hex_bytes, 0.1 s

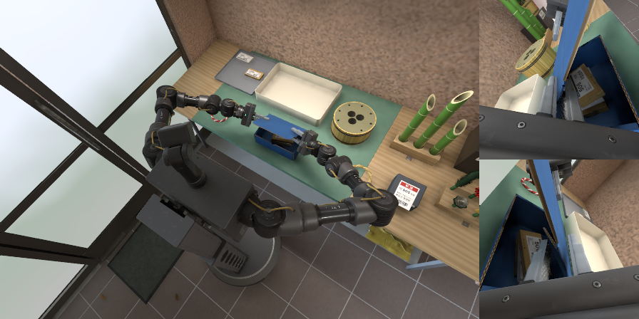R 79 1065 668, -61 22 76, 37 -77 52, 26. L -46 1064 756, 91 23 -33, -38 77 -52, 8. Base. Camera 1217, -15 88 45, 99 17 0

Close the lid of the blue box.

800805797800800800C49800800800800800800F30800800800
